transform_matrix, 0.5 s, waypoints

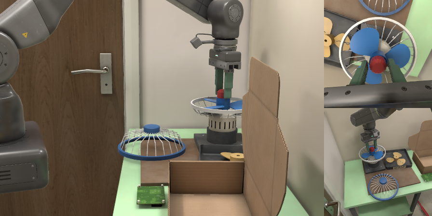R 686 100 172, 0 0 -100, 1 100 0, 43. Camera 104 -1015 416, 33 92 -23, 94 -33 0
matrix: -1.000 0.009 -0.001 0.686 0.009 1.000 0.000 0.100 0.001 0.000 -1.000 0.172; gripper: 0.043

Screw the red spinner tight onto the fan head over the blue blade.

matrix: -0.999 -0.031 0.006 0.686 -0.031 1.000 -0.003 0.100 -0.006 -0.003 -1.000 0.171; gripper: 0.003
